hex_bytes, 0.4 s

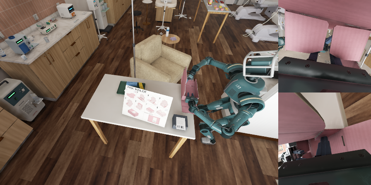R 506 1030 993, -53 70 -48, 20 65 73, 0. L 525 1008 827, 20 18 96, -98 -3 21, 31. Base. Camera 1929, 0 76 64, 100 0 0

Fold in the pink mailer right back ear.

7888F26EF80E7F87FAFFF800800800800800800B02800800800
